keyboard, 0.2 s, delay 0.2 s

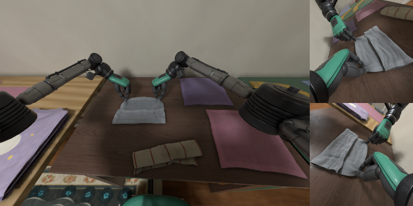R 7 390 416, -3 99 -14, -100 -2 7, 0, tips 15 37 125, 16 53 126, 6 45 63, -10 43 56, -22 41 51. L -175 390 419, 2 99 -15, -100 1 -3, 0, tips 17 -37 125, 19 -53 126, 6 -45 63, -10 -43 56, -22 -42 51. Base. Head 3 32. Camera 1196, -2 72 69, 100 3 0

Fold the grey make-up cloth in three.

R> d1 r7 s4 i2 L> a1 r7 s5 i2 e1
